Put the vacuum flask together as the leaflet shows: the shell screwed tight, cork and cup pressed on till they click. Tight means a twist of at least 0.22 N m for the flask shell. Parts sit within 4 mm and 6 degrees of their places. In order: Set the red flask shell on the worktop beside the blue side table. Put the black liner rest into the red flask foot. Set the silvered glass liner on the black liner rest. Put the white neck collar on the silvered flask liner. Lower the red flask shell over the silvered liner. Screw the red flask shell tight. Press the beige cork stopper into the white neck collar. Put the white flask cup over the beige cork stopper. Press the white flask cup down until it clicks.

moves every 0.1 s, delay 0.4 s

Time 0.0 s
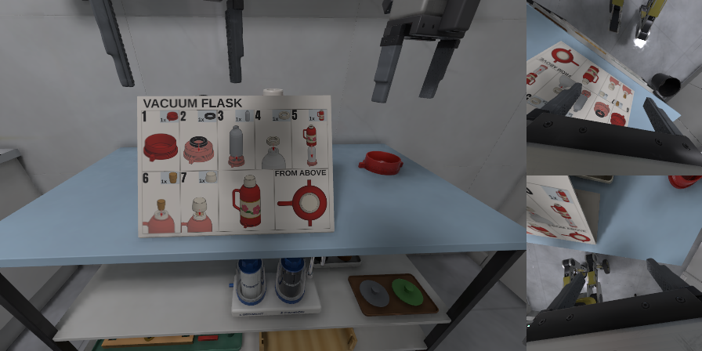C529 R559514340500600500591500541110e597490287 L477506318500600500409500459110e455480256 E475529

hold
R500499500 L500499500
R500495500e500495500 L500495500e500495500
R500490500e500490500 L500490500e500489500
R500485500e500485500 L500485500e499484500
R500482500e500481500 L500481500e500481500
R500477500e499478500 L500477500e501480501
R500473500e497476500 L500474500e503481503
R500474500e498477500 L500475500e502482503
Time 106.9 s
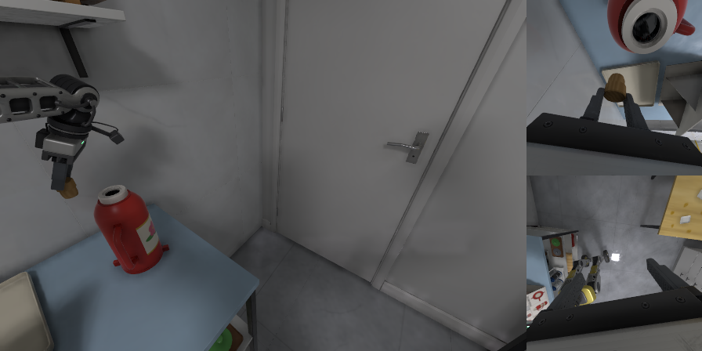C531 R616513275500600500596500472110e611490210 L382566353457588482539500408035e392513292 E516531

L507507501
hold
L499500500500500499500
hold
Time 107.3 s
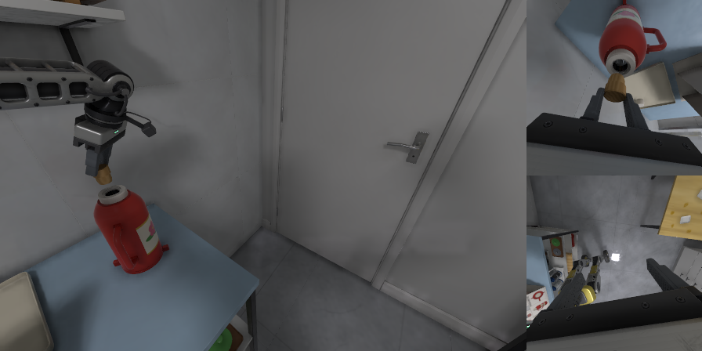C531 R616513275500600500596500472110e611490210 L400562359454588495510500401035e397509295 E516531

L500500500
L500501499
L498505498500500501500
L497509497
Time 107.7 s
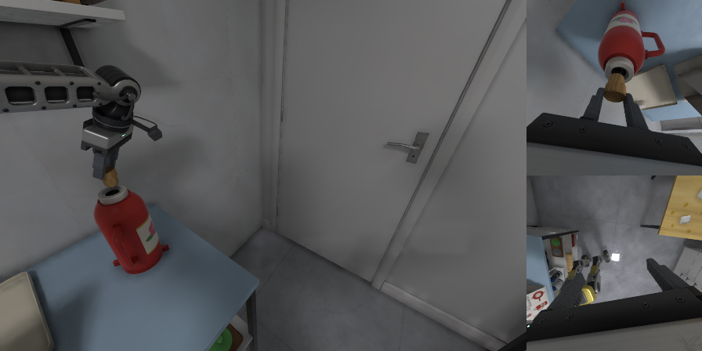C531 R616513275500600500596500472110e611490210 L402563359454589496509500400035e397509296 E516531

L497514497
L498516498
L499515499501500500500
L500512500
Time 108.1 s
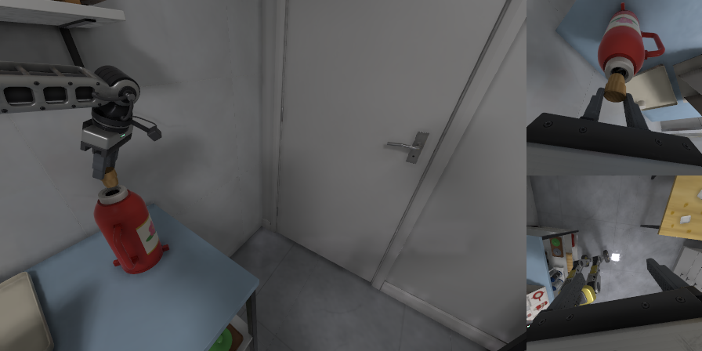C531 R616513275500600500596500472110e611490210 L401564359454588496509500400035e397509295 E516531

L500511500
L500510500
L500506500
hold
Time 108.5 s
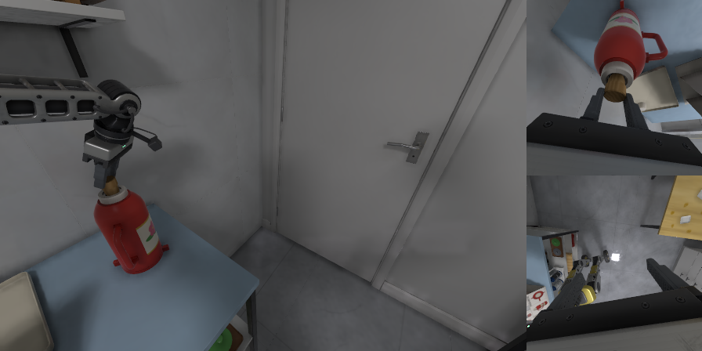C531 R616513275500600500596500472110e611490210 L401570358453588496509500400035e396511295 E516531

hold
hold
hold
hold
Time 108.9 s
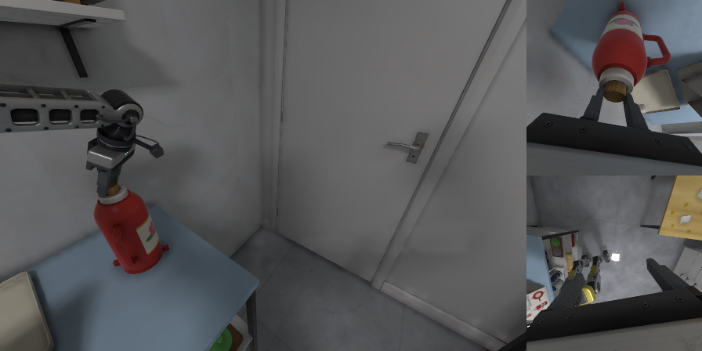C531 R616513275500600500596500472110e611490210 L401574358453588497509501400035e395512296 E516531

L501499500
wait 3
L500501500
L500503500
L500506500
L500507500
L500509500
L499511500
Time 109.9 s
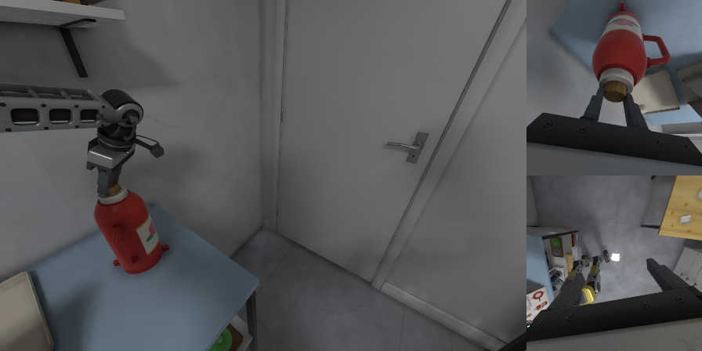C531 R616513275500600500596500472110e611490210 L401574358453588497508501400035e395512296 E516531

L499514500
L499516500
L499518500
L499520500
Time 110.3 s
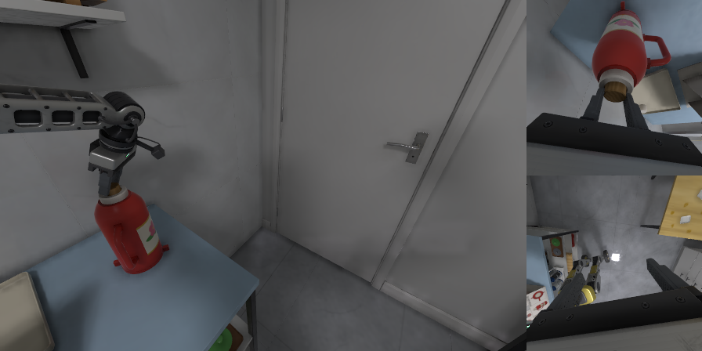C531 R616513275500600500596500472110e611490210 L401574358452588497508502400035e396512297 E516531

L499501501499500499500
hold
hold
hold
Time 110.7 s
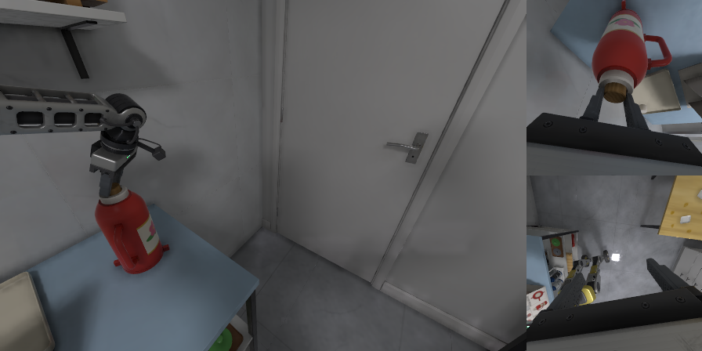C531 R616513275500600500596500472110e610490211 L401575359452587498509502400036e396512297 E516531

hold
hold
L500498499499500499500
L500497498
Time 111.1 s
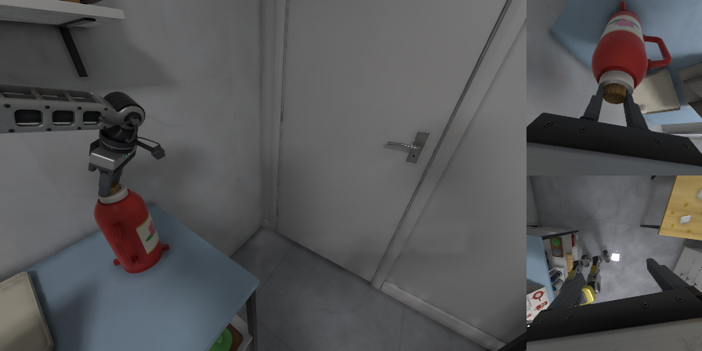C531 R616513275500600500596500472110e611490210 L401575358452588497509501400035e396512296 E516531

hold
hold
hold
L500500500
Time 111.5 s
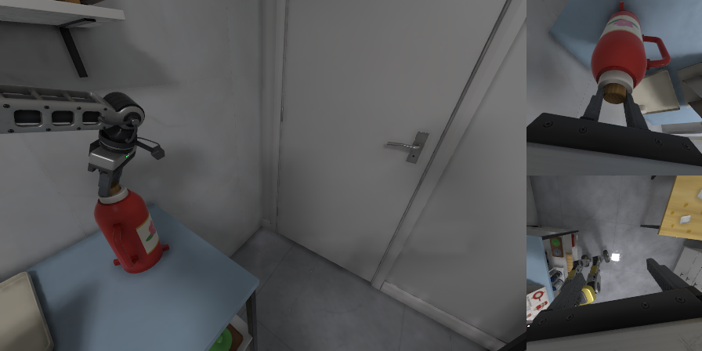C531 R616513275500600500596500472110e611490210 L401575358453588496509500400035e396512296 E516531

hold
hold
L500499499
L500500500
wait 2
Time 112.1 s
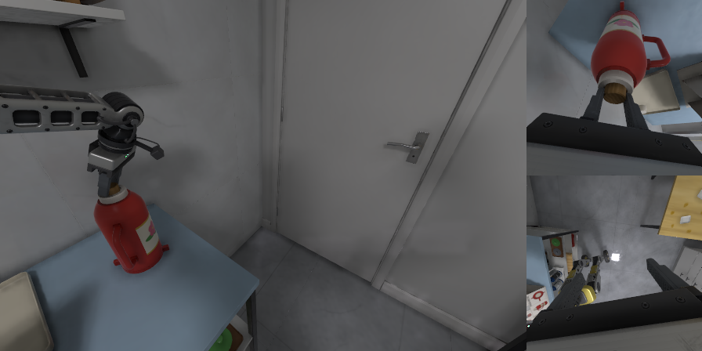C531 R616513275500600500596500472110e611490210 L401575358453588496509500400035e396512296 E516531

hold
L500500500500500500521
hold
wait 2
L500498499
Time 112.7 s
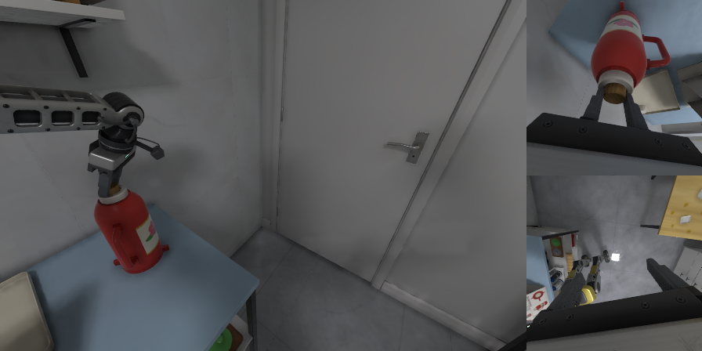C531 R616513275500600500596500472110e611490210 L401575358453588496509500400035e396512296 E516531

L500491499
L501482499
L503473499
L505470497500500500526
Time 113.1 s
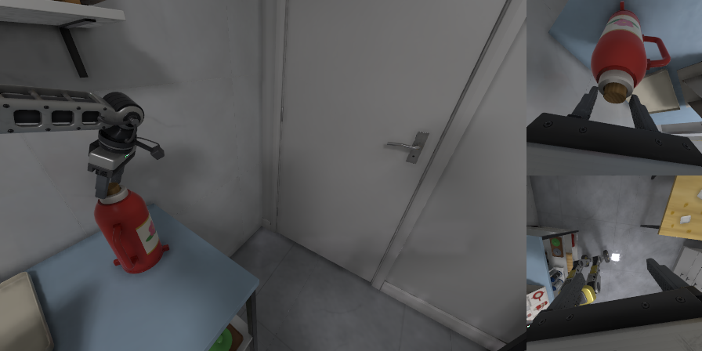C531 R616513275500600500596500472110e611490210 L401575358453588496509500400056e396512296 E516531

L507476495
L507484495
L504493497
L502498499
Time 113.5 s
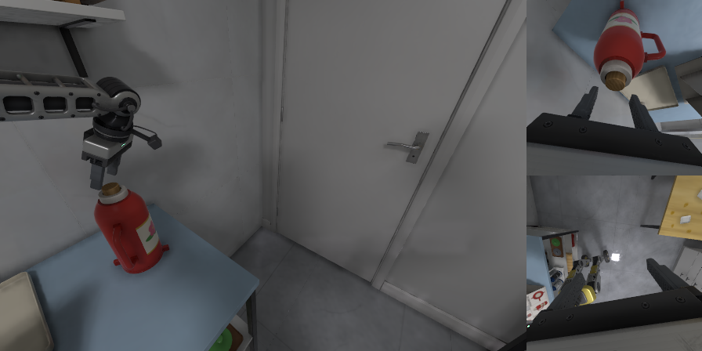C531 R616513275500600500596500472110e611490210 L401566357453588496509501400056e396510295 E516531

hold
hold
hold
hold
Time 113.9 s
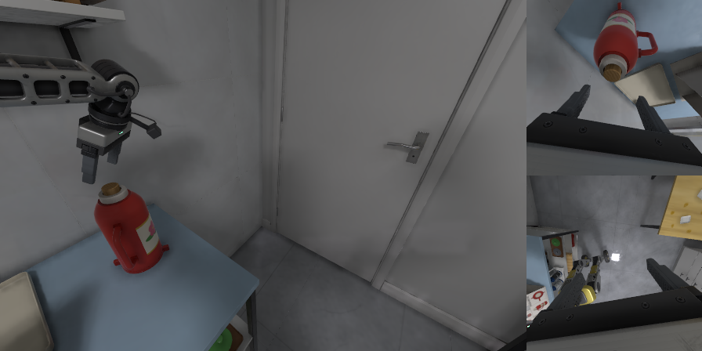C531 R616513275500600500596500472110e611490210 L403561356453588496508501400082e396507294 E516531

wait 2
B498500495
B492500482
B484500465
R501500497 L501499499 B477501450
B472502439
R500500498 L501499500500501500500 B469502433
L500500500 B469502431
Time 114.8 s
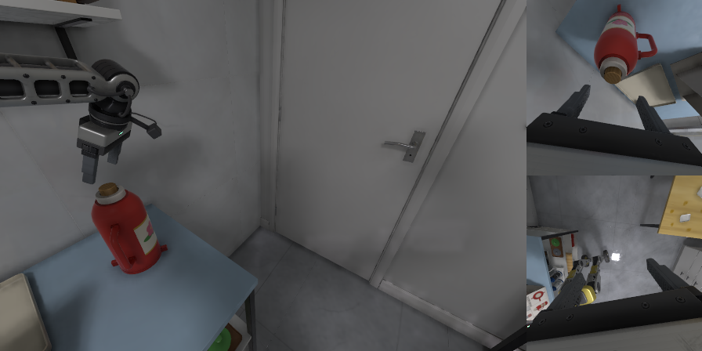C532 R616513275500600500596500472110e611490209 L404561355453588496509500400082e397507293 E516531

B471502435
B475501444
B481501458
B488500474
